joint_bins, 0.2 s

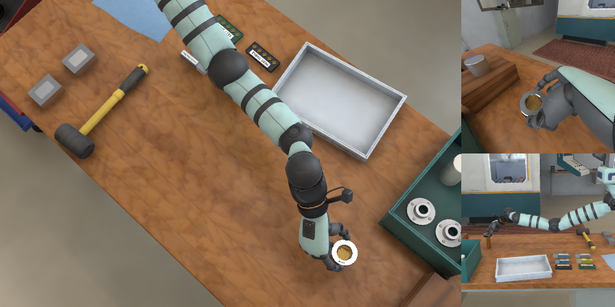R joints -80 58 50 27 -59 44, 191 798 111, -27 54 -80, 93 36 -7, 34, tips 15 13 124, 23 80 125, 5 45 63, -12 43 56, -28 40 51. Torso joints 177. Base. Camera 428 789 1310, -19 -27 -94, -68 73 -7

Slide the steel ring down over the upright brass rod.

128 127 128 127 129 129 51 128 128 128 128 128 128 128 128 128 128 128 128 128 128 128 128 128 128 128
